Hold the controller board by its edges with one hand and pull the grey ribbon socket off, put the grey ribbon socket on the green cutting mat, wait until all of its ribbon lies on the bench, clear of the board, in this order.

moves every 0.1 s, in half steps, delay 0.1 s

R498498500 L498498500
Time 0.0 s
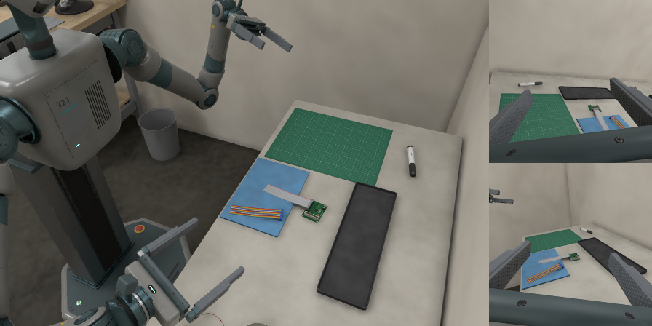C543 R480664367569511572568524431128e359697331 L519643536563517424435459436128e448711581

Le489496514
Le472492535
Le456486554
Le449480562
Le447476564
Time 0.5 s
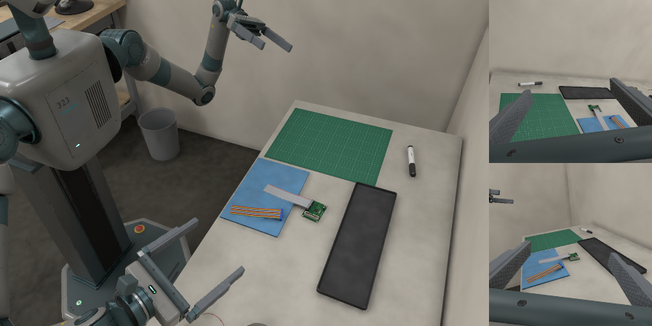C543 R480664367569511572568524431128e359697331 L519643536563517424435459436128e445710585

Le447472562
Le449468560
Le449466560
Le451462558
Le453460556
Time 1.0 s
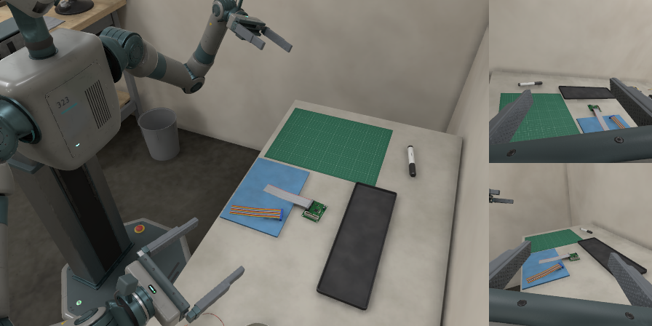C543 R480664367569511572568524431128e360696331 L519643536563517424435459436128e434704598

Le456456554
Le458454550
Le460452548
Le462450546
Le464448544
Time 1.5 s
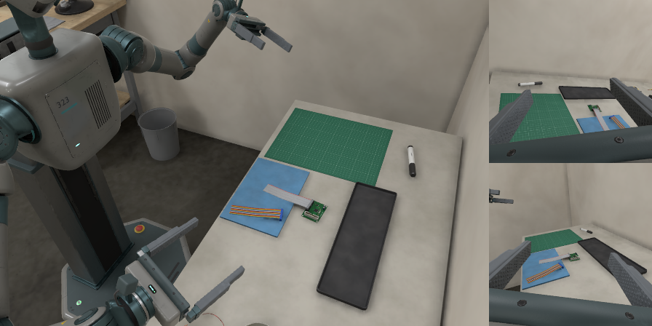C543 R480664367569511572568524431128e360696331 L519643536563517424435459436128e425695610

Le466446543
Le466446541
Le468444539
Le470444535
R500500502500502502460 L498496494500500498460e479448529
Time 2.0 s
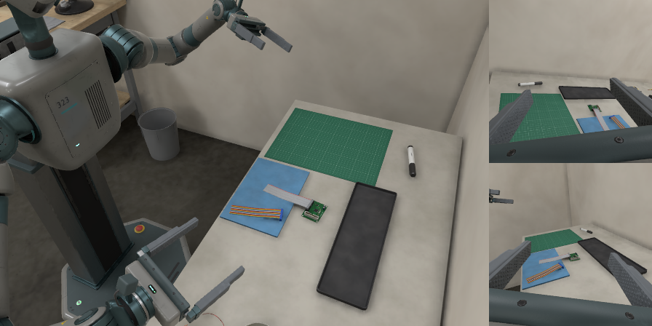C543 R480664367569511572568524431128e360696331 L519643536563517424435459436128e417684618

R507506512502506508500 L505488474496504492460e499462518
R521514525501510516500 L512480449493506484460
R534524540503516526500 L524470417489510475461
R548530550504522534500 L533462393487512467500
R552534556504526540500 L535456379486514463500
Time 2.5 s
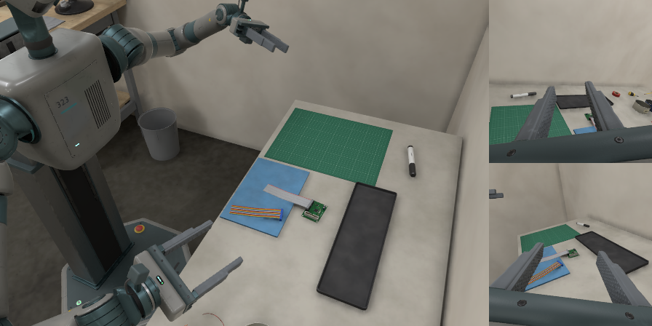C543 R483667370571516569563530428088e360695330 L521641529562510422430462440049e418677622

R551536558504526540500 L534456377484514461500e599464486
R546532552504524538500 L527464389486514463500e593470482
R542530548504522534500 L520474403487512467500e585486474
R540526548505520532500 L516486411489510471500e580502466
R544530552504522534500 L514502407493508476500e580502464
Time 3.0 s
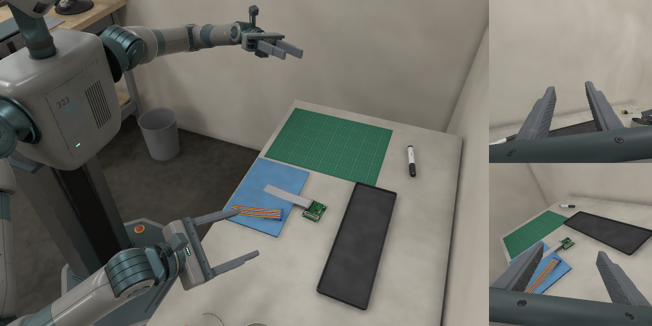C543 R494674382575535557539547421088e369689328 L528633505553487416416476451049e437671619

R546530550502522534500 L512514406497506480500e581464472
R538524540501518528500 L507520424503502488500e570398499
R529516527497514520500 L504522446506496498500e557360513
R519510521495510512500 L500524464510494502500
R515510519494510510500 L497522472510492504500
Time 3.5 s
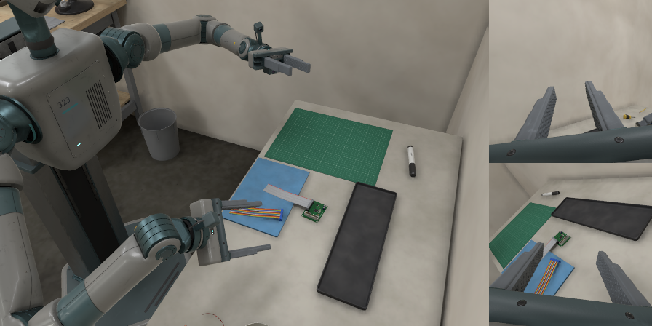C543 R503680391573551547515554417088e385687331 L531636487548479415413485454049e452661615

R515510517494510510500 L501524478512492507500
R517510519493510512500 L503524476512492507500
R523512523491510512500 L501534470514492509500
R529516525489512516500 L498548462516490509500e535512474
R535520530485514515500 L496560454518490511500e539524470
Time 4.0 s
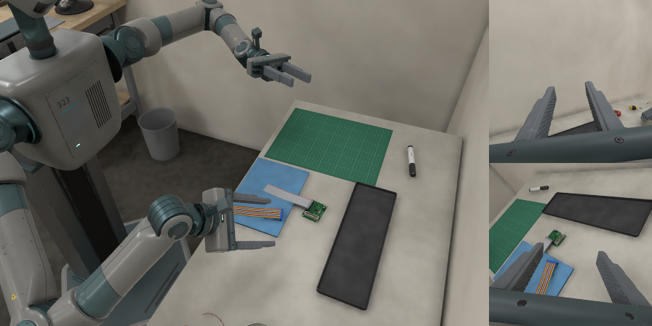C543 R508683396571559539505551414088e393686335 L532641481554488417416485447049e458646615

R543522534483518519500 L494574448519488513500e546538460
R552526542479524523500 L493590436523484515500
R560530551475526527500 L491606428529482517500
R566532555473528529500 L490616421533480520500
R566532555473530531500 L488618421533480520500
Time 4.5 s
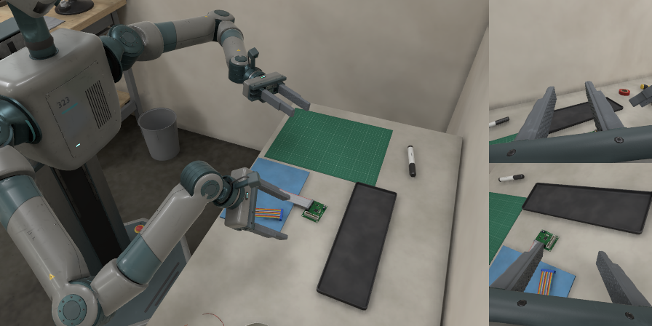C543 R519689404565574520485537408088e412681345 L532659469564506423424486436049e468654605

R566530555473530531500 L486618421533480520500
R564532557473530529500 L486616421531480519500
R565538563475528529500e606436633 L488616421531480519500
R565544565479528529500e596428636 L489610425531480517500
R563550565483526527500e582432640 L489602429529482517500
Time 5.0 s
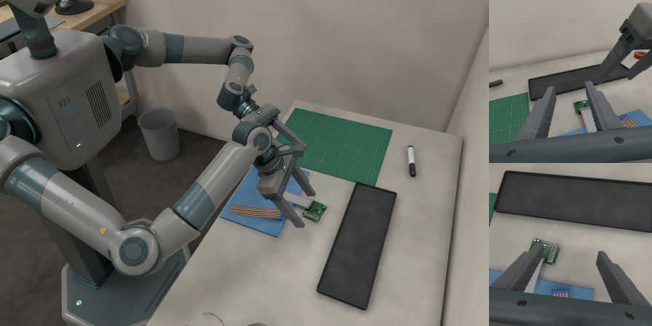C543 R533697416548588492460514409088e437670368 L530684453571532437436492424049e484669582

R557548561489524524500 L489590439525482515500
R546544554493520518500 L488574449521486513500
R532532539495514512500e532464596 L490552463516490509500
R517518523 L493528480
hold
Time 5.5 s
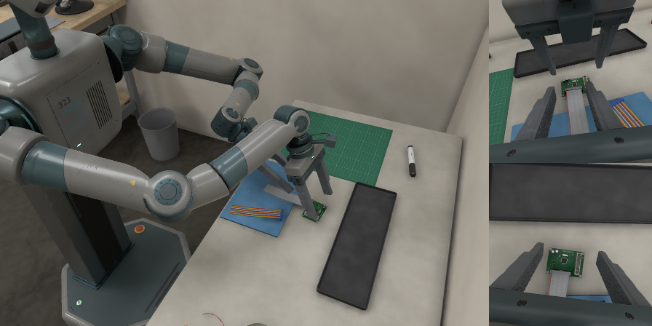C543 R544706428531593479446500416088e451658395 L528701442573547451445500417049e491679558

hold
hold
hold
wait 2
R496496498
R494494498 L496494498
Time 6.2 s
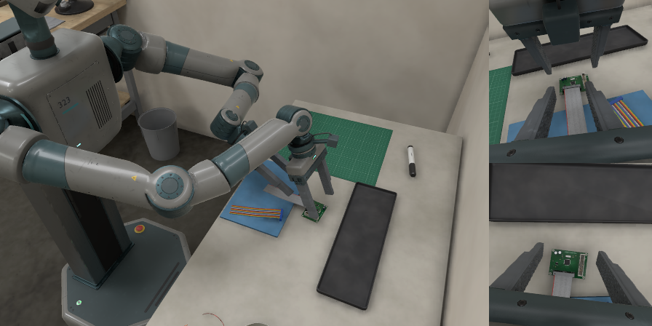C543 R545707428531593479445500416088e452657398 L528702441573548452445500417049e492680556

hold
hold
L498498500
L498498500
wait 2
R498506500 L502502496
R498516500 L508506492500498500500
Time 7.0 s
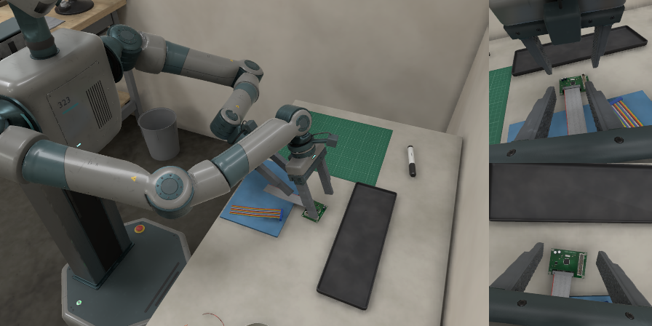C543 R544706428531593479445500416088e452657397 L528701441573548452445500417049e492679556

R498528500 L517512487
R498536498 L521516483
R498536498500498500500 L525518483500498500500
R500532500 L523516483
R498524500 L519514485500498500500
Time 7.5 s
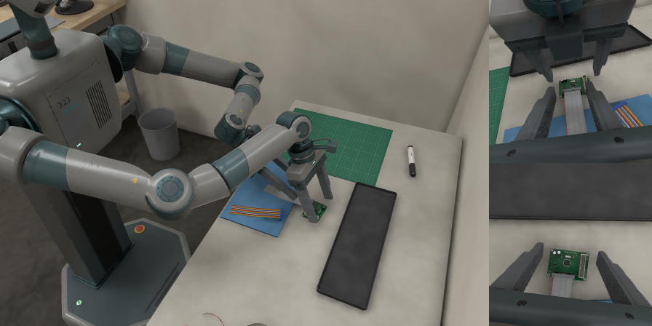C543 R545712428531593479446500416088e451659398 L532704439574548453446500416049e492680554

R498516500 L515510487
hold
R498502498
hold
R498502498500500500469
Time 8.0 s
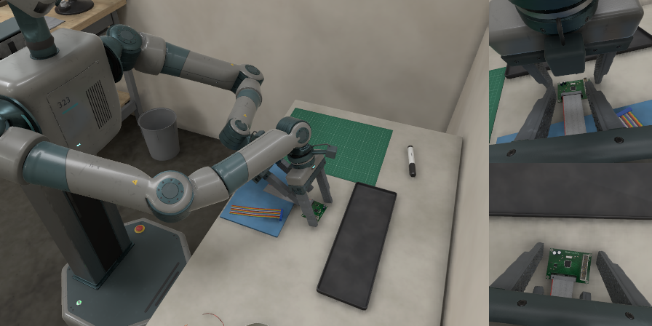C543 R545715428532593480446500416088e451661398 L535707436574548453447500415049e492681552

hold
hold
hold
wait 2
L502502498
L504506494
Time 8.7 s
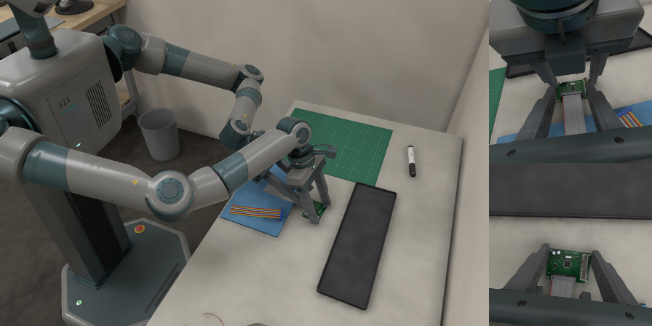C543 R545715428531593480446500416069e451661398 L535707436574548453447500415049e492681552

L508510492
L510512490502500500500
L512512491
L512512491
L508510492
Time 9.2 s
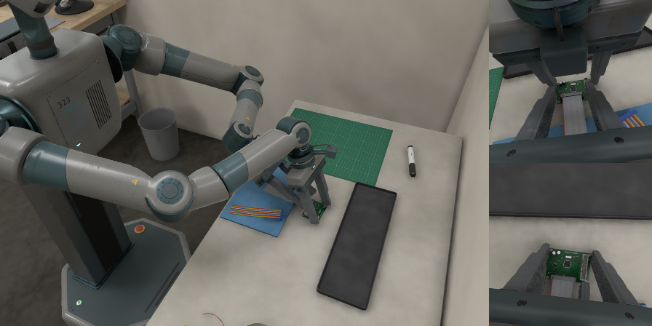C543 R545715428531593480446500416069e451661398 L537709435574549454447500415049e492682551

L506506494
hold
L500500498
hold
L498498498500500500478
hold
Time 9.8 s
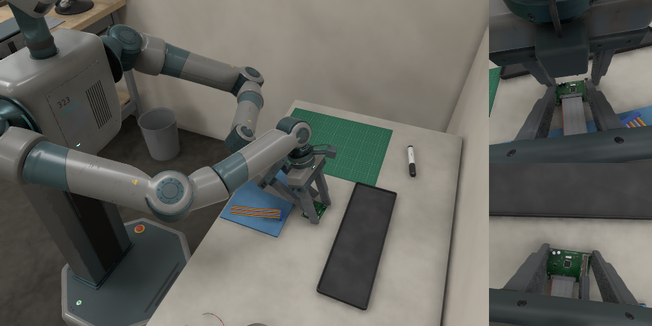C543 R545715428531593480446500416069e451661398 L539711434574549454447500415049e492682550

L498498498
hold
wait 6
R498504498 L498496496506500496500
R498506498 L496494496510500492500
L496492496
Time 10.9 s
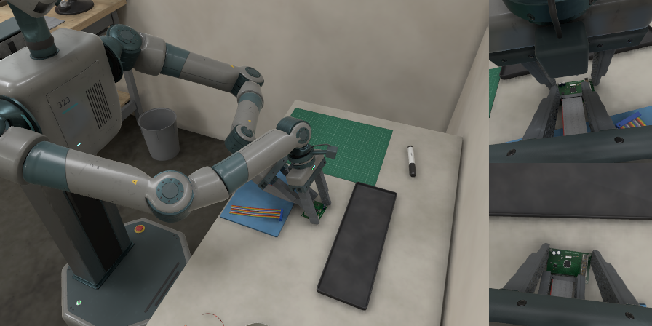C543 R545715428531593480446500416069e451661398 L539711434574549454447502415037e492682550

R498508498 L498492498504500496500
L498492498492500504500
L500492500481500511500
L500490500479500511500
L498492500488500505500
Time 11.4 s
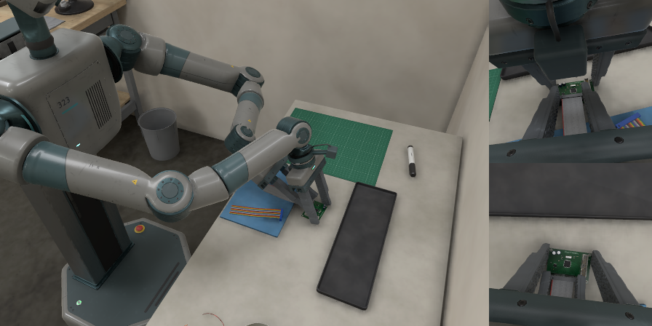C543 R545715428531593480446500416069e451661398 L539710434573549454447499415037e492682549

L496492498504500494500
L496492496517500487500
L496492496519500487500
L496494496510500492500
L498494498494500504500
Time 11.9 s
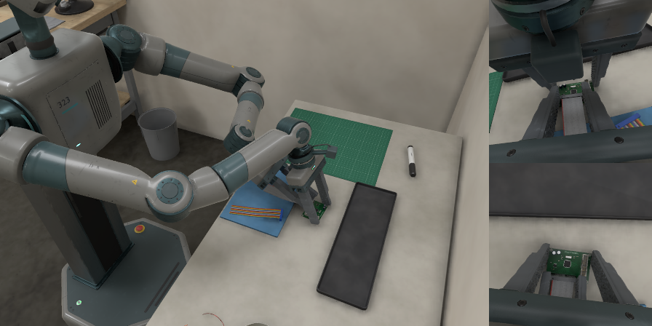C543 R545715428532593480446500416069e451661398 L539709434575549456447505415037e493682548

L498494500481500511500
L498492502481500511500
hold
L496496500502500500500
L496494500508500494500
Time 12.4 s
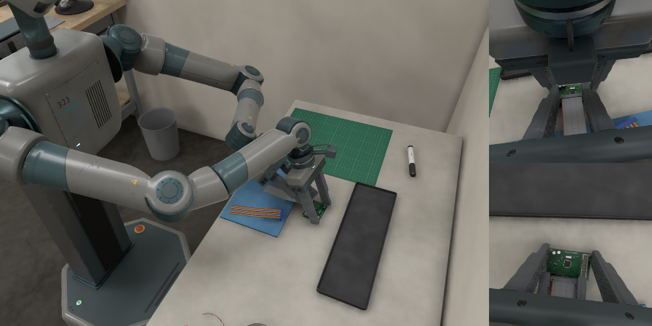C543 R545715428532593480446500416069e451661398 L539708434573549452447495415037e492682551

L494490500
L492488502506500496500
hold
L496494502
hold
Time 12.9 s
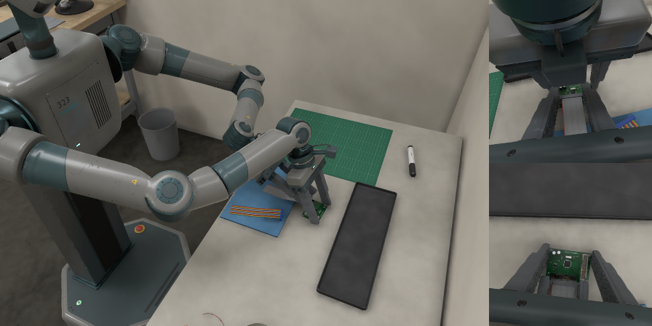C543 R545715428532593480446500416069e451661398 L538707434574549454447500415038e493681550

hold
hold
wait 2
R498498500500500500500
hold
hold
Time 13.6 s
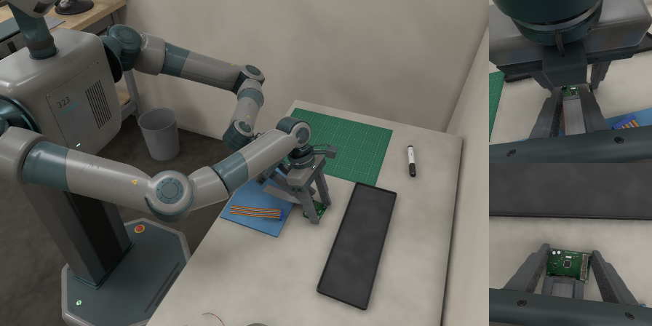C543 R545715428532593480446500416069e451661398 L538707435574549454447500415027e493681550

hold
hold
L496498500500500500524
hold
L498498500
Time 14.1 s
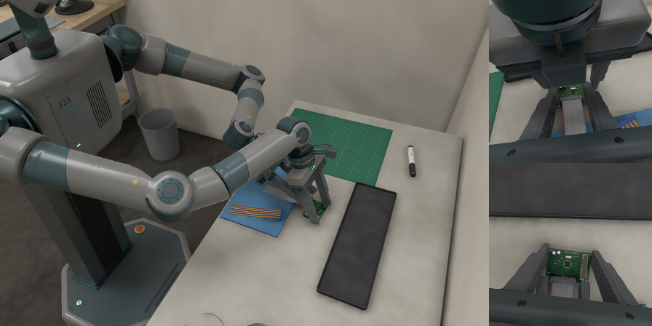C543 R545715428532593480446500416069e451661398 L538707435574549454447500415051e493681550

hold
hold
L498502498
L498506498
L498510498
L500512498
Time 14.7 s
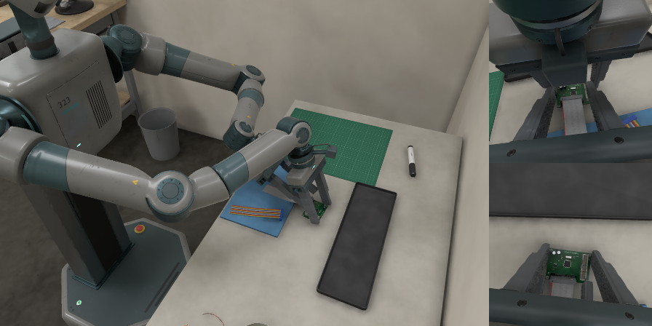C543 R545715428532593480446500416069e451661398 L538707435574549454447500415051e493681550

L500510498498500498500
L500508498
hold
hold
L498500500
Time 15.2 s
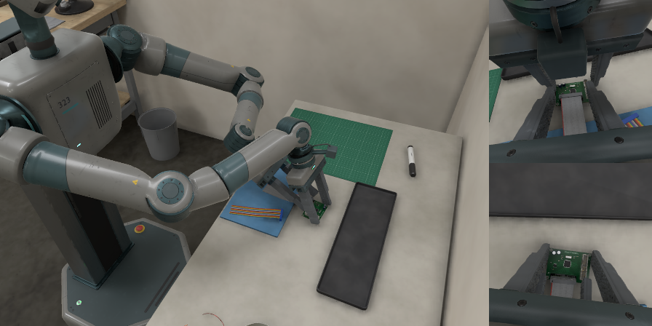C543 R545715428532593480446500416069e451661398 L538709434574548454447500415051e492682550

L498500500500500500481
hold
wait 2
L496496498500500500494
L496494498
L496488498
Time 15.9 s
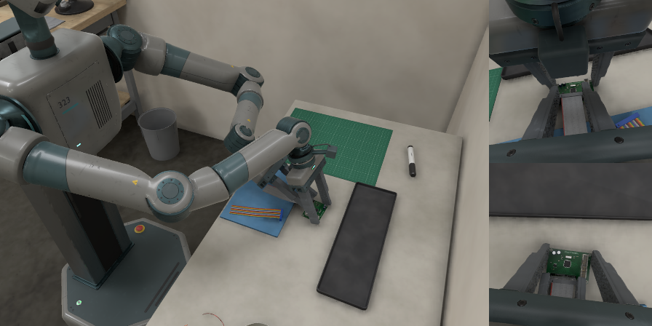C543 R545715428532593480446500416069e451661398 L538710434574548454447500415037e492683550

L496484500
L496482502
L494484502
L494486502
hold
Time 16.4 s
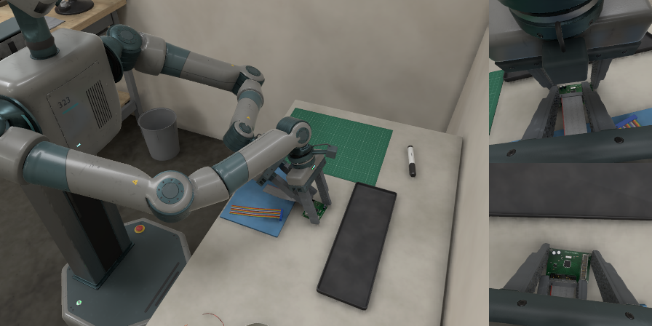C543 R545715428532593480446500416069e451661398 L538707435574548454447500415037e493681550

L496494500
hold
hold
R496498498500500500519 L483492513
L471486529
R496498498 L466480553
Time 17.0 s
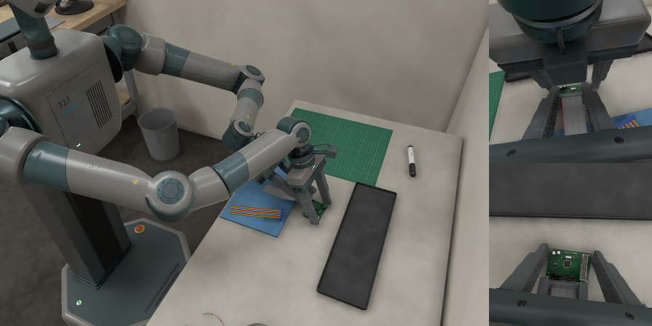C543 R545715428532593480446500416087e451661398 L537706435574548453447500415037e493681551

R496494498 L475478569
R494480500 L502482584
R494460500 L530488591
R488436495 L548492594502500500500
R482422489 L556492597502500502500
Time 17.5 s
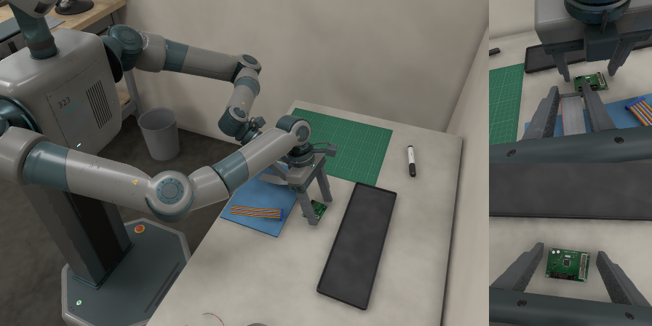C543 R545713428532593480446500416088e451660397 L535703449574548454447500415037e490677565

R469426471500498500500 L556496599504500506500
R458434452 L556496599506500508500
R447448434 L556500599508500510500
R443454425 L556500599508500510500
R441456421e472482411 L556500599508500510500
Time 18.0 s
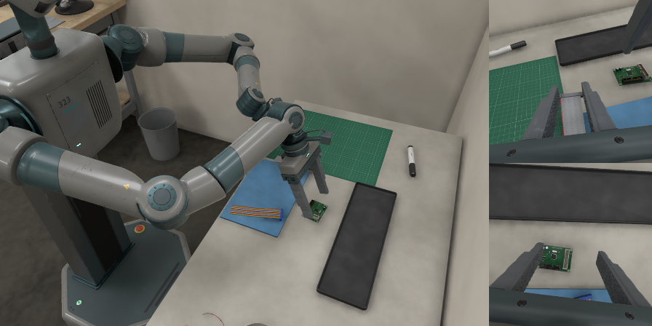C543 R539699422532592480447500415088e449655387 L547703470572552455447500415037e484665584

R441458421e468478410 L554504595508500510500
R445460425e468478418 L551516574506500508500
R449464432e469472427 L548530546504500506500
R458470444e473464437 L539542518
R466476454e478468451 L532544499
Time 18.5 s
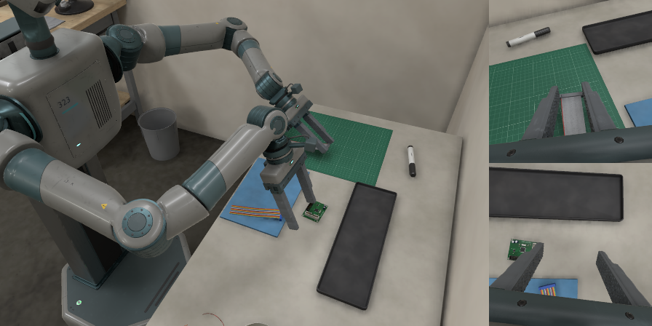C543 R528691406533592480447500415088e442652368 L559705487568559457447500415037e479657594

R477484473e487478471 L520536491
Re494494490 L510524490
R494496496
L500502498
hold
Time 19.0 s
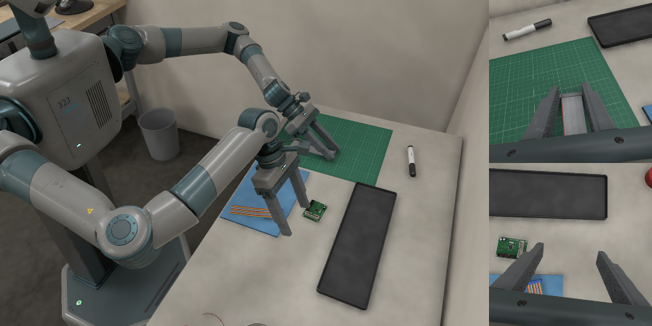C543 R524688400532593480447500415088e439648361 L564713487568560457447500415037e481660591

hold
L498498498500500500524
hold
hold
hold
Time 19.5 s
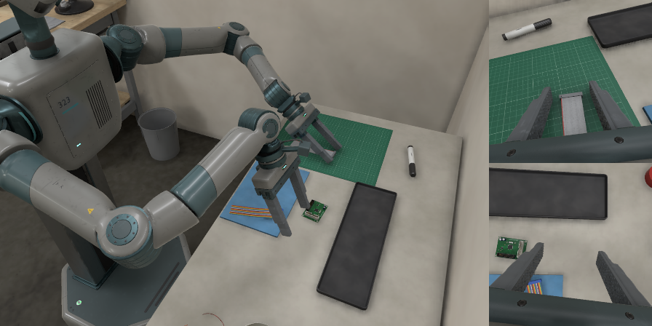C543 R524688400532593480447500415088e439648361 L564713487568560457447500415061e481660591

L496494500
L496478502
L496458504
L495436512
L499424526
L506426548
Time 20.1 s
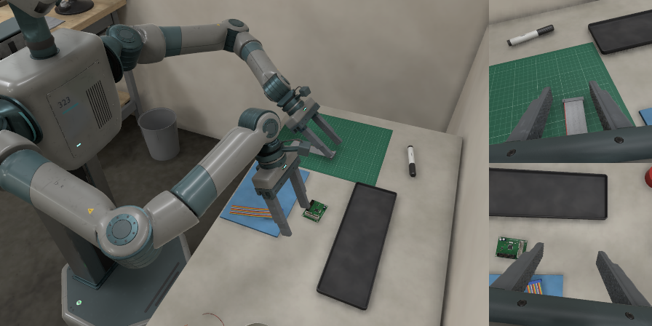C543 R524688400532593480447500415088e439648361 L564706488568560457447500415061e480657592

L517436567
L522444581
L526450585
L524452583
L521458577
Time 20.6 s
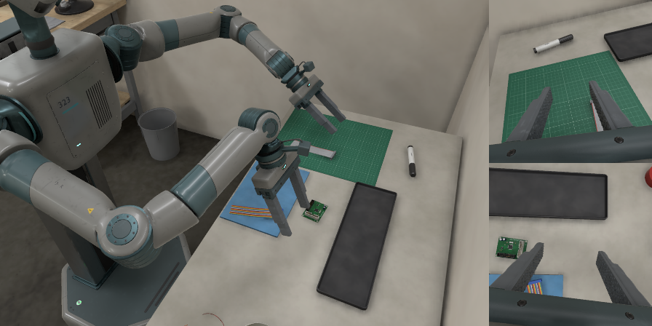C543 R524688401532593480447500415088e439648361 L567695501568560457447500415061e475648601

L517464563
L514472551
L509480530
hold
hold
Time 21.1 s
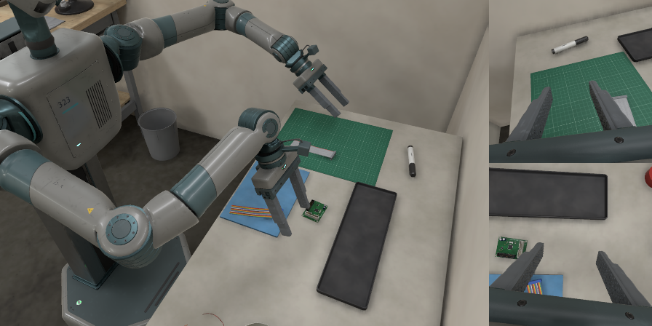C543 R524688400532593480447500415088e439648361 L571688514568560457447500415061e469643607

hold
hold
L496498500
hold
L494498500
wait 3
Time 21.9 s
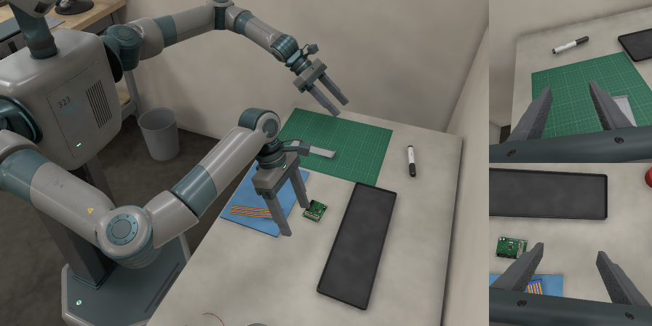C543 R524688400532593480447500415088e439648361 L571688514568560457447500415061e469643607

hold
hold
hold
hold
hold
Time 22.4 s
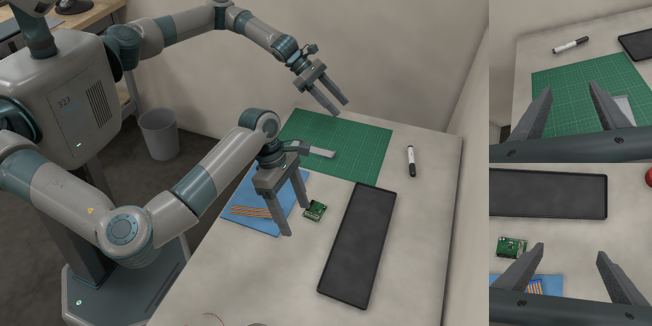C543 R524688400532593480447500415088e439648361 L571688514568560457447500415061e469643607

hold
hold
hold
hold
hold
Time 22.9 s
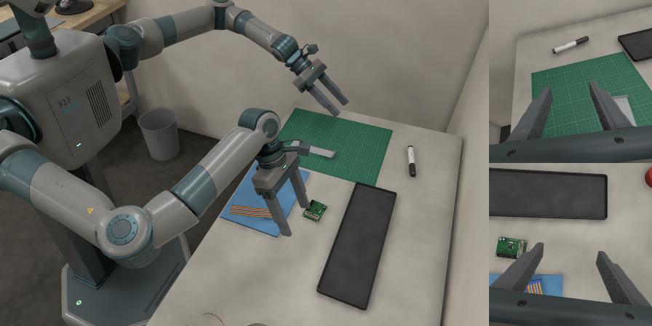C543 R524688400532593480447500415088e439648361 L571688514568560457447500415061e469643607

hold
hold
hold
hold
hold
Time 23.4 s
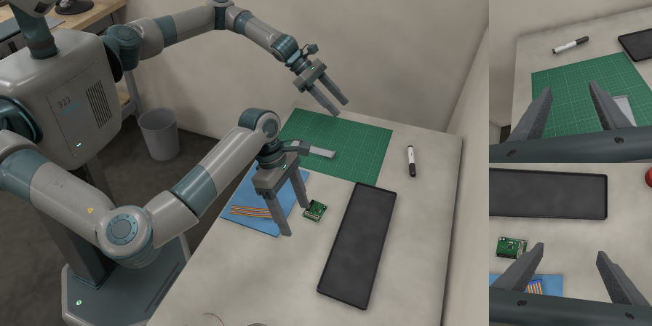C543 R524688400532593480447500415088e439648361 L571688514568560457447500415061e469643607

hold
hold
hold
hold
hold
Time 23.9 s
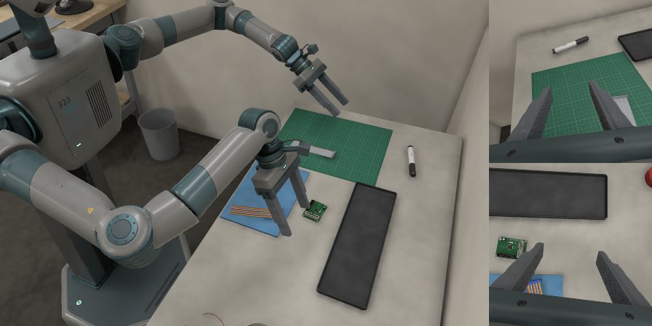C543 R524688400532593480447500415088e439648361 L571688514568560457447500415061e469643607

hold
hold
hold
hold
hold
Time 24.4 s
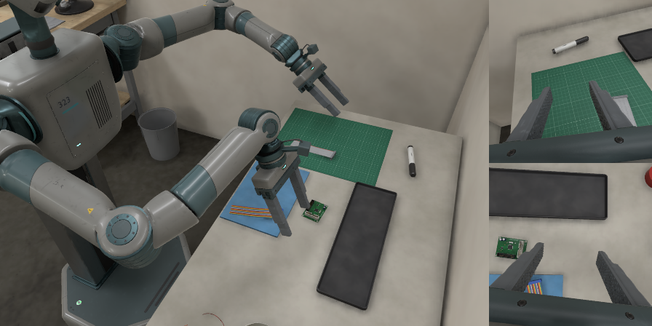C543 R524688400532593480447500415088e439648361 L571688514568560457447500415061e469643607

done
